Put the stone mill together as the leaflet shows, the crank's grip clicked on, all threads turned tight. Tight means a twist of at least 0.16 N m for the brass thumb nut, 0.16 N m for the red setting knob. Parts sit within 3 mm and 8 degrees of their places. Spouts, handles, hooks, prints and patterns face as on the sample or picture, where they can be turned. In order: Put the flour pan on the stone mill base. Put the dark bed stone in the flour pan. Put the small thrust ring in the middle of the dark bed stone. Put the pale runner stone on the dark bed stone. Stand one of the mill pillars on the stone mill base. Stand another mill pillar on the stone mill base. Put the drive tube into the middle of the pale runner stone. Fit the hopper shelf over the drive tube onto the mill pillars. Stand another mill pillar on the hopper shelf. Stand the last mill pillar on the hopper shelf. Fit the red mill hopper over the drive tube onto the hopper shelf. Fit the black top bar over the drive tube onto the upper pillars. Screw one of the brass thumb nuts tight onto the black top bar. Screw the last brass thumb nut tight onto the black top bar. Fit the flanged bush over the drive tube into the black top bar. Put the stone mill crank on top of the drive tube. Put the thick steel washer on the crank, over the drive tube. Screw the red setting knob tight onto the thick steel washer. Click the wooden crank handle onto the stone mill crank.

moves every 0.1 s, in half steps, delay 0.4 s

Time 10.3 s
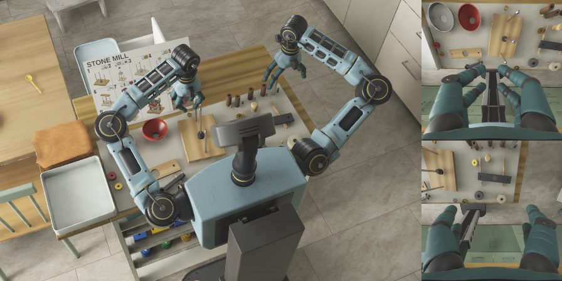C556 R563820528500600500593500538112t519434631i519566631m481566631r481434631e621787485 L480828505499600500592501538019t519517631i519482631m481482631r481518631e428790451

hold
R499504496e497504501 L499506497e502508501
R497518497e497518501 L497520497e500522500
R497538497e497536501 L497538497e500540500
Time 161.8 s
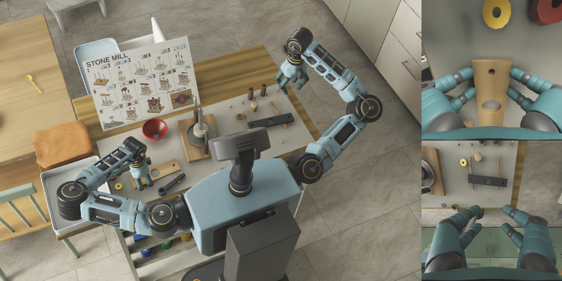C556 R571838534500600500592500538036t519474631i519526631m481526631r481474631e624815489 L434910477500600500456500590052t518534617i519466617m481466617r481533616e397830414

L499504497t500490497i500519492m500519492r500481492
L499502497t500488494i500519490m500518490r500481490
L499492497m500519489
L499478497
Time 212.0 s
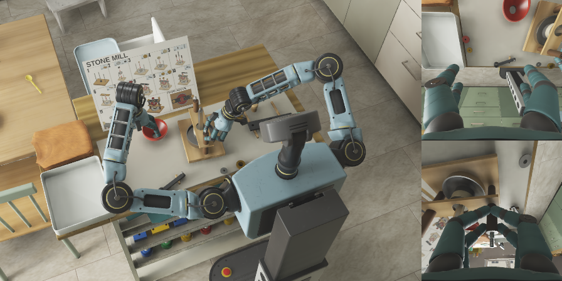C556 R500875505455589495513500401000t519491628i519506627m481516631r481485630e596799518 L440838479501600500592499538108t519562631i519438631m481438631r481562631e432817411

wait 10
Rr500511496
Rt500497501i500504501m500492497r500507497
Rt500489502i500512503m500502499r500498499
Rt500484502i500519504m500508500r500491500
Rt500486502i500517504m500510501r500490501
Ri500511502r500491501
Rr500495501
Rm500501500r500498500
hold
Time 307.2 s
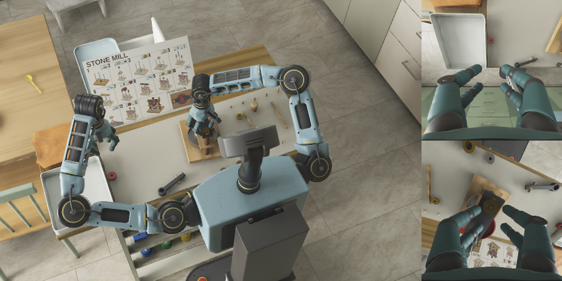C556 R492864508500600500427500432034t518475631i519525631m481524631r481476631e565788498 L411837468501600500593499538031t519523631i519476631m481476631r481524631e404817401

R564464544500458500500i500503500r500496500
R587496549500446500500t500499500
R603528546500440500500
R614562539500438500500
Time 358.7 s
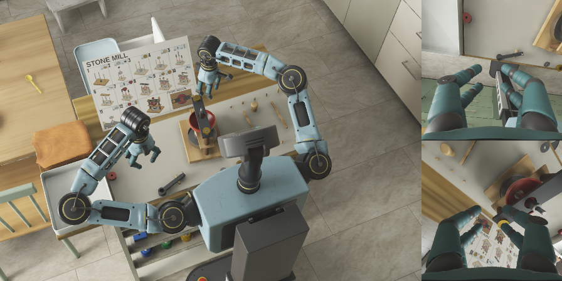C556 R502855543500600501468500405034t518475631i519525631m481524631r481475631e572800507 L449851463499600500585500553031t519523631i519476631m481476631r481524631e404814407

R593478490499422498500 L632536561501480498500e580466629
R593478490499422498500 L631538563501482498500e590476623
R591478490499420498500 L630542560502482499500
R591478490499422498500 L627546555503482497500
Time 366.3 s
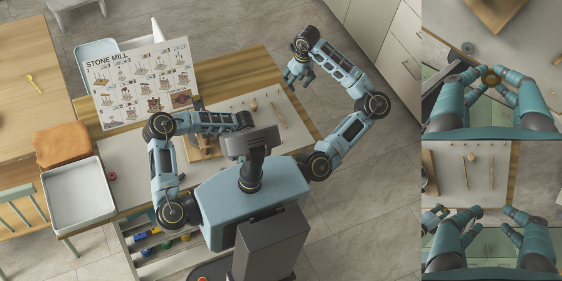C556 R577838537500600500592500539034t518475631i519525631m481524631r481475631e630814491 L528893493500600500554500584008t519510630i519486630m481486631r481514631e459815468

L422388564
R499498498 L414396570499498502500
L409400573
L415410568
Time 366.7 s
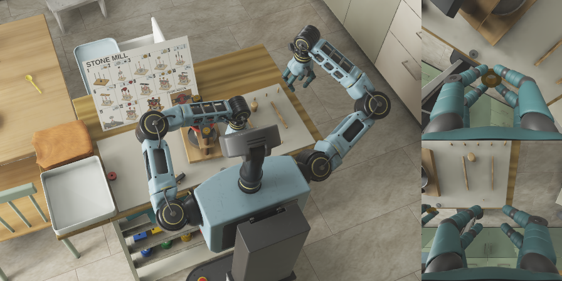C556 R577838537500600500592500539034t518475631i519525631m481524631r481475631e630814491 L520874499501600500553500585008t519510630i519486630m481486631r481514631e451807464

L423422560502498501500
L442442545
L460460530
L479480515
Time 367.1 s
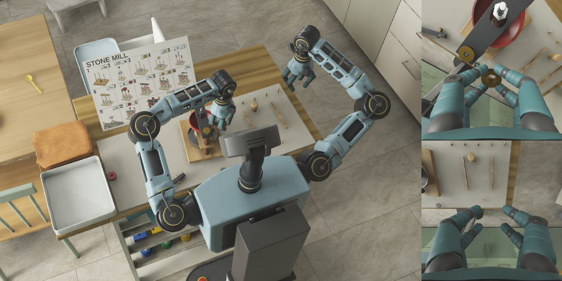C556 R577838537500600500592500539034t518475631i519525631m481524631r481475631e630814491 L508858510500600500553500585008t519510630i519486630m481486631r481514631e448804462

hold
hold
L499498498
hold
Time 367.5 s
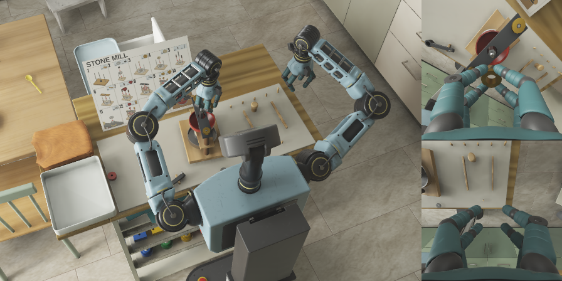C556 R577838537500600500592500539034t518475631i519525631m481524631r481475631e630814491 L496846519500600500552500586008t519510630i519486630m481486631r481514631e448802460

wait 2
L496502499
L491506502
L484516506
L477524508
L476536510e493512504
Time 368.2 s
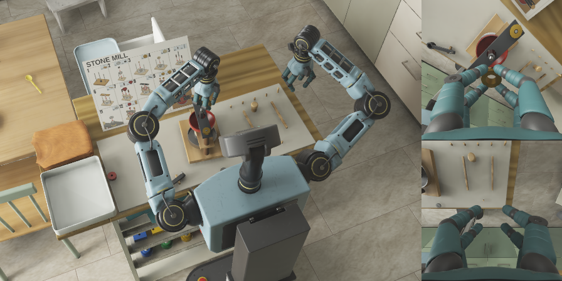C556 R577838537500600500592500539034t518475631i519525631m481524631r481475631e630814491 L496845520500600500552500586008t519510630i519486630m481486631r481514631e448802461

L479542508
L486544504
L492542500
L497536497t500494498m500513494
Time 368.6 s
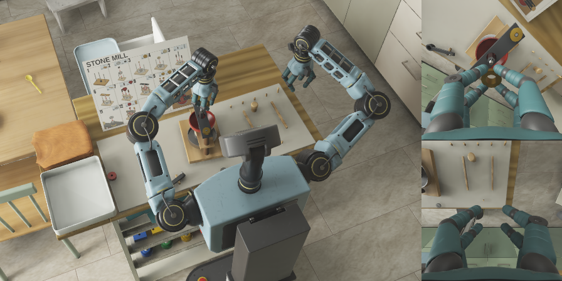C556 R577838537500600500592500539034t518475631i519525631m481524631r481475631e630814491 L493849522500600500552500586008t519510630i519486630m481486631r481514631e447804461

L499528498
L499522498
L499522498
L499522496
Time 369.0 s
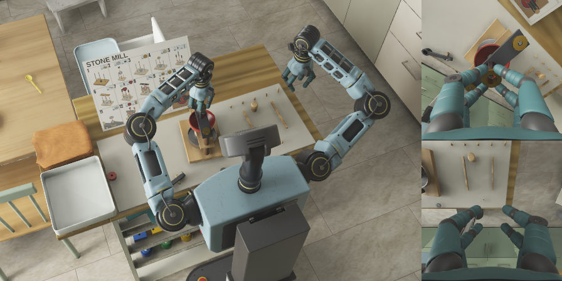C556 R577838537500600500592500539034t518475631i519525631m481524631r481475631e630814491 L491856523500600500552500586008t519510630i519486630m481486631r481514631e445806461

L499522496
L499518496
L499516498
L497512497
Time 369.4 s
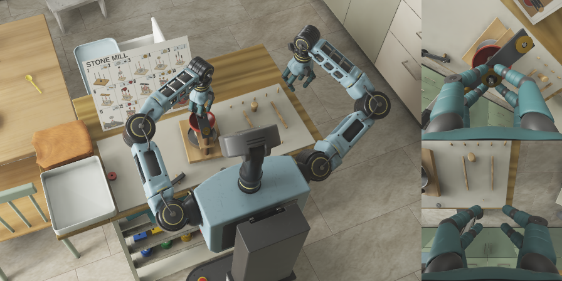C556 R577838537500600500592500539034t518475631i519525631m481524631r481475631e630814491 L491861523500600500552500586008t519511631i519487630m481487630r481514631e444808462

L497508497
hold
hold
hold
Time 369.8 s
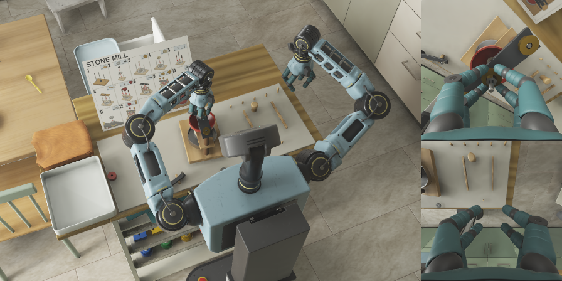C556 R577838537500600500592500539034t518475631i519525631m481524631r481475631e630814491 L491864523500600500552500586008t519511631i519487630m481487630r481514631e444809462

Lt499495498i500508497m500509496r500491496
Lt500498499i500503499m500503499r500497499
Lt500501500i500499500m500499500r500501500
Lt500503500i500497500m500497500r500503500
Lt500505500i500495500m500495500r500505500
Lt499512500i500489500m500489500r500510500
Lt499512500i500491500
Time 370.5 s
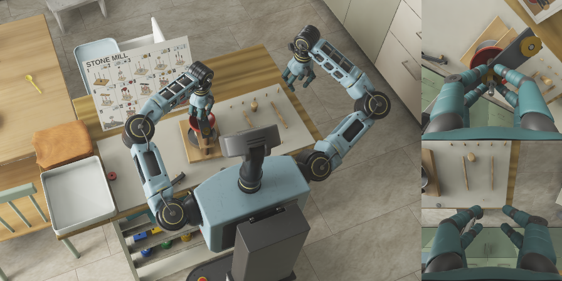C556 R577838537500600500592500539034t518475631i519525631m481524631r481475631e630814491 L491865523500600500552500586009t519511631i519486630m481486631r481515631e444810462

Lt499507500i500495500m500495500r500504500
Lr500501500
hold
hold
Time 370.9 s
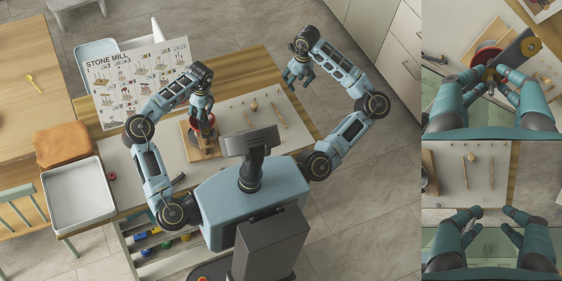C556 R577838537500600500592500539034t518475631i519525631m481524631r481475631e630814491 L491865523500600500552500586025t519520631i519479631m481479631r481521631e444810462

hold
L499494496
L499486496500498500500
L499468496500496500500
L499450496500490500500r500499500
L498430493500480500500t500495499i500508498m500509498r500491498
L494422486500470500500t500499500i500500501m500501500r500499500
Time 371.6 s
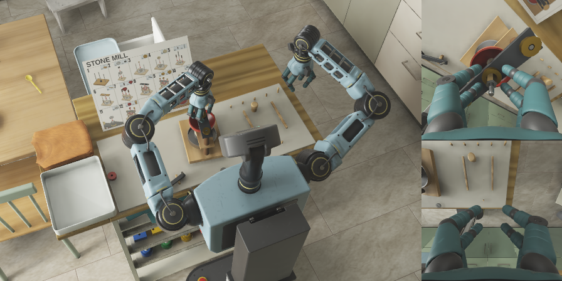C556 R577838537500600500592500539034t518475631i519525631m481524631r481475631e630814491 L491865523500600500552500586032t518524631i519476631m481476631r481524631e444809462

L483436466500458500500t500492498i500511497m500512497r500488497
L473462444500452500500t500501501i500497501m500497501r500503501
L462500418500448500500
L453530400498446499500
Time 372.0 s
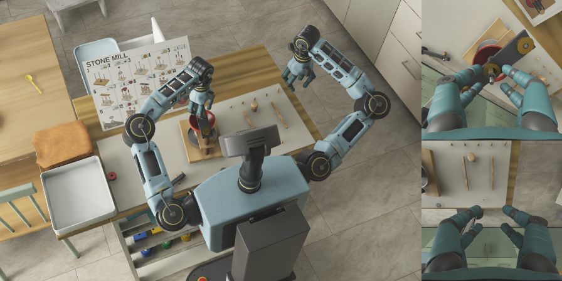C556 R577838537500600500592500539034t518475631i519525631m481524631r481475631e630814491 L491856522500600500545500589027t518522630i519479630m481479630r481521630e445805461

L448552388498446499500i500497501e413496430
L445560383498446499500
L446564381498446499500
L447566384498446499500
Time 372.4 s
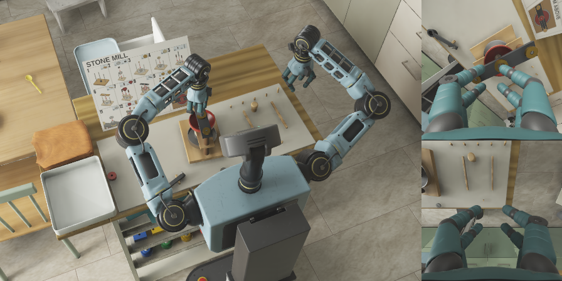C556 R577838537500600500592500539034t518475631i519525631m481524631r481475631e630814491 L486851513500600501518499598027t518522631i519479630m481479631r481521631e434801453

L448572390498446499500
L448580401498448499500
L451592414496448499500
L453602427496448499500
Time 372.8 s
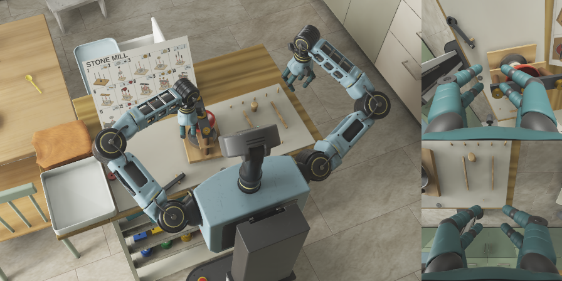C556 R577838537500600500592500539034t518475631i519525631m481524631r481475631e630814491 L477861494500600501486499599029t518523631i519477631m481477631r481522631e420802439

L458602439498450499500e468540455
L463594451498456501500
L471572464499468502500
L482548476500478500500
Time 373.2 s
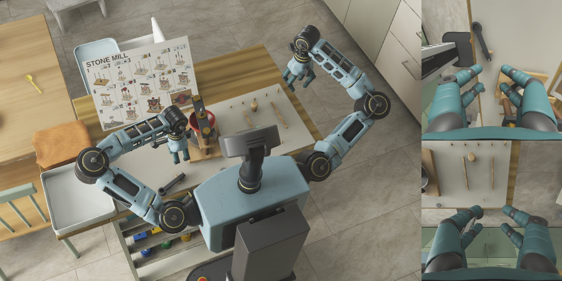C556 R577838536500600500592500539034t518475631i519525631m481524631r481475631e630814491 L468875478500600501456499590030t518523631i519477631m481477631r481522631e410809427

L489524486
L496510493500496500500
L499502496
hold
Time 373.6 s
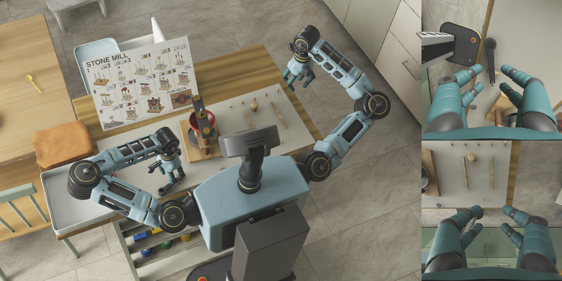C556 R577838536500600500592500539034t518475631i519525631m481524631r481475631e630814491 L462890470500600500435500576030t518523631i519477631m481477631r481522631e407814421

hold
L501504498
L499512498
L499526498
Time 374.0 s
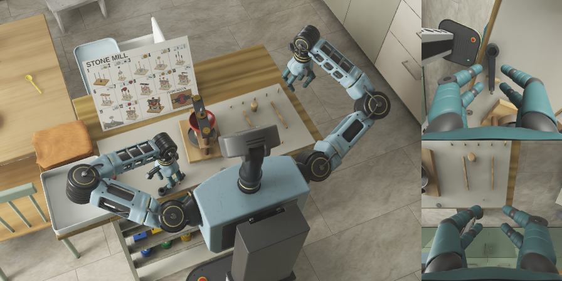C556 R577838537500600500592500539034t518475631i519525631m481524631r481475631e630814491 L461892469500600500433500574030t518523631i519477631m481477631r481522631e406815421

L499538498499500502500
L499546498
L498546499
L499540498
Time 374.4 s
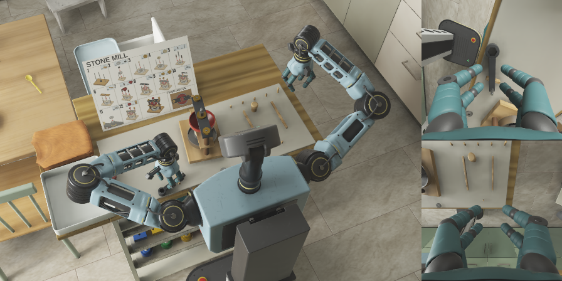C556 R577838536500600500592500539034t518475631i519525631m481524631r481475631e630814491 L461894469500600500433500574030t518523631i519477631m481477631r481522631e406816421

L499530498
L501520496
L501510498
L501504498
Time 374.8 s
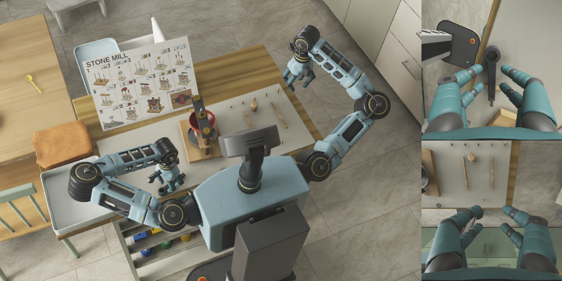C556 R577838537500600500592500539034t518475631i519525631m481524631r481475631e630814491 L461902469499600499433500574030t518523631i519477631m481477631r481522631e407818424

hold
hold
L499500498t500494500i500505500m500505500r500495500
hold
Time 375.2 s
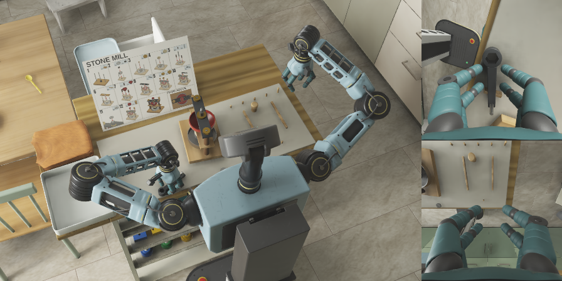C556 R577838537500600500592500539034t518475631i519525631m481524631r481475631e630814491 L461905469499600500433500574030t518523631i519477631m481477631r481522631e407820425

Lt500494500i500505500m500505500r500495500
Lt500494500i500505500m500505500r500495500
Lt500494500i500505500m500505500r500495500
Lt500494500i500505500m500505500r500495500
Lt500499500i500501500m500505500r500495500
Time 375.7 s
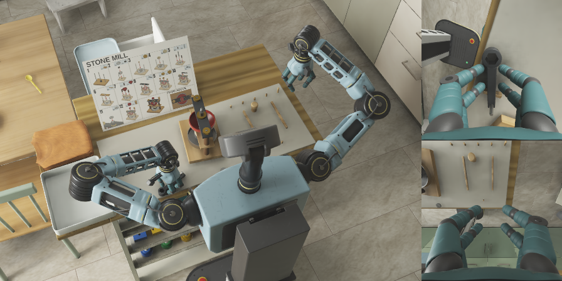C556 R577838537500600500592500539034t518475631i519525631m481524631r481475631e630814491 L461905469499600500433500574021t518518631i519480631m481481631r481519631e407820425

Lt500496498i500505498m500504498r500496498
Lt500490495i500514494m500513494r500487494
Lt500484493i500523490m500521490r500479490
L501498498t500483492i500525488m500524488r500477488
L501496498
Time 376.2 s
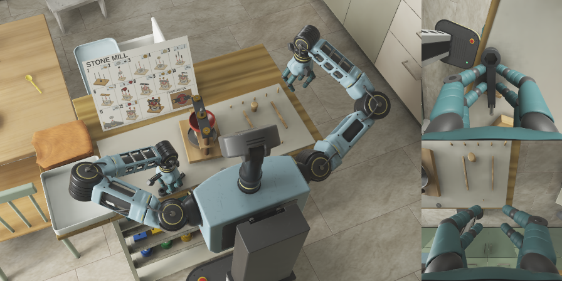C556 R577838537500600500592500539034t518475631i519525631m481524631r481475631e630814491 L461905469499600500433500574013t518513632i519484632m481485632r481514632e407820425

L501488498r500478489
L501478498
L499466498
L499456498
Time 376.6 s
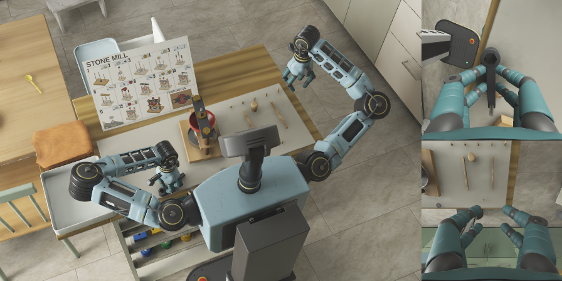C556 R577838537500600500592500539034t518475631i519525631m481524631r481475631e630814491 L461905469499600500433500574010t518511631i519485631m481486631r481512630e407820425

L501456498
L501464498
L501476498
hold
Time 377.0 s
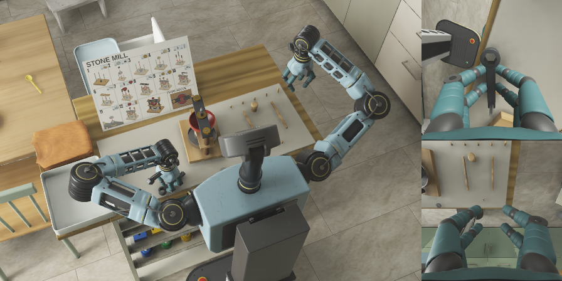C556 R577838537500600500592500539034t518475631i519525631m481524631r481475631e630814491 L461902469499600500433500574010t518511631i519485631m481486631r481512630e407819424

hold
hold
L505490506500496500500
L510480516500490500500
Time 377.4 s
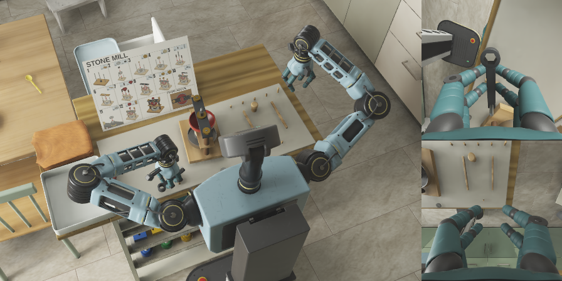C556 R577838537500600500592500539034t518475631i519525631m481524631r481475631e630814491 L461895469499600500433500574010t518511631i519485631m481486631r481512630e406817422

L519460533500482500500
L527444550500474500500
L536424567498466499500
L543414578499460498500
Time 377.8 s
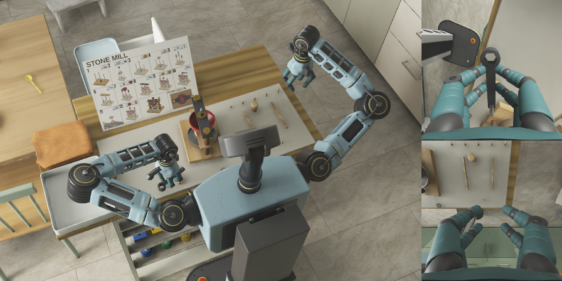C556 R577838536500600500592500539034t518475631i519525631m481524631r481475631e630814491 L462894470499600499431500573010t518511631i519485631m481486631r481512630e407816423

L548406583501458498500
L547404585501456498500
L547404585501456498500e562454558
L545404585501456498500
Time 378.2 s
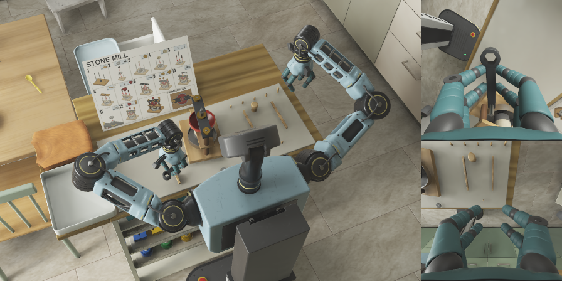C556 R577838537500600500592500539034t518475631i519525631m481524631r481475631e630814491 L467882481499600498419500559010t518511631i519485631m481486631r481512630e412810432

L547404585502456499500
L547404585502456499500t500485493i500525487
L547408585502456499500
L545414585502456499500
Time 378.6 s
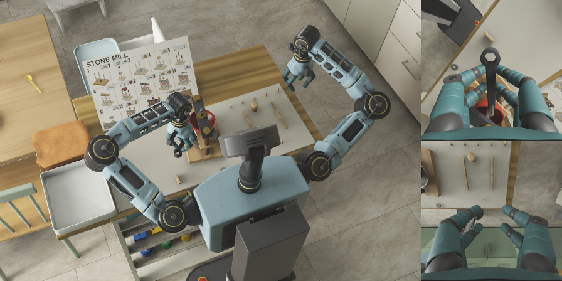C556 R577838537500600500592500539034t518475631i519525631m481524631r481475631e630814491 L474868494500600498408501539010t518511631i519485631m481486631r481512630e419805440

L546434589502456499500
L548460592502456501500
L546492589502460501500
L542514582502464501500
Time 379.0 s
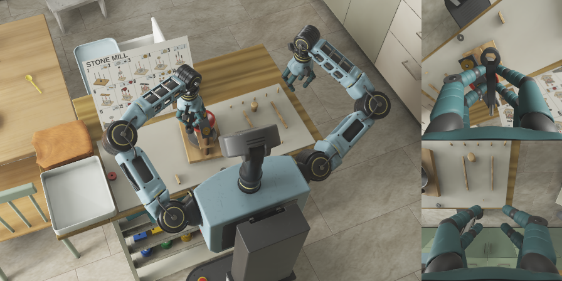C556 R577838537500600500592500539034t518475631i519525631m481524631r481475631e630814491 L484850511501600498400501510010t518511631i519485631m481486631r481512630e436797451

L531524562502472499500
L521520542502482499500
L509512519
L500506506504496501500
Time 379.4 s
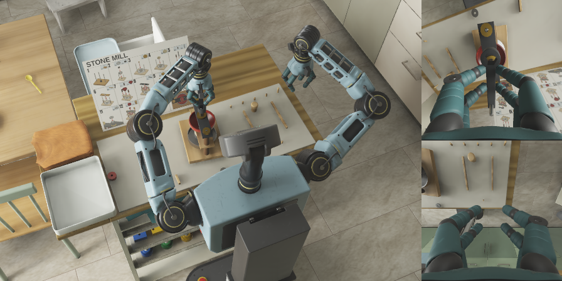C556 R577838537500600500592500539034t518475631i519525631m481524631r481475631e630814491 L492846527502600498401501485010t518511631i519485631m481486631r481512630e454799461

hold
hold
hold
hold
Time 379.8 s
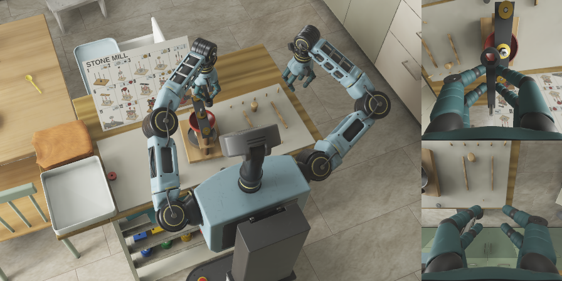C556 R577838537500600500592500539034t518475631i519525631m481524631r481475631e630814491 L495848533502600499403502477010t518511631i519485631m481486631r481512630e461802464

hold
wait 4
L498498493
hold
hold
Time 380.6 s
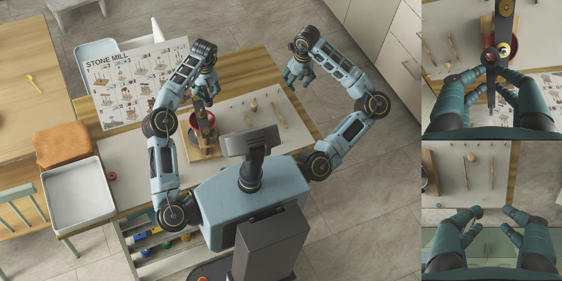C556 R577838537500600500592500539034t518475631i519525631m481524631r481475631e630814491 L495849533502600500403502477010t518511631i519485631m481486631r481512630e461802464

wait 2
L495500496
L489502495
L480504492
L471508491
L467516490
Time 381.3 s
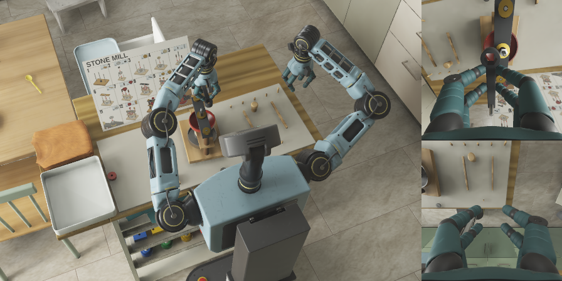C556 R577838537500600500592500539034t518475631i519525631m481524631r481475631e630814491 L495848533502600500403502477010t518511631i519485631m481486631r481512630e460802464

L471524491
L480532492
L489536495
L495532494
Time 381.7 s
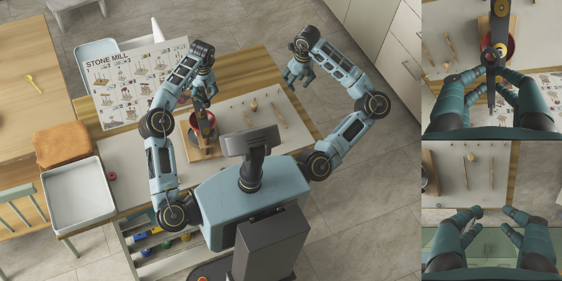C556 R577838537500600500592500539034t518475631i519525631m481524631r481475631e630814491 L492850532502600500403502477010t518511631i519485631m481486631r481512630e456802463

L497528495
L497522495t500486494m500524487
L497520495
L499516498
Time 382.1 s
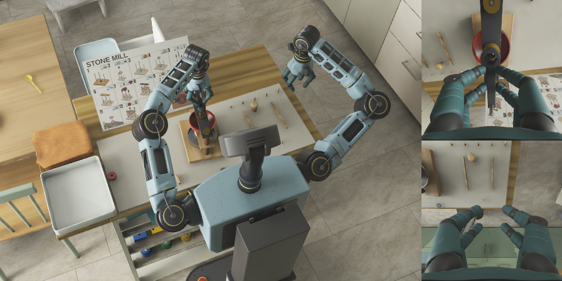C556 R577838537500600500592500539034t518475631i519525631m481524631r481475631e630814491 L488855531502600500403502477010t518511631i519485631m481486631r481512630e452804463

L499514498
L501510498
L499506496
L499504496
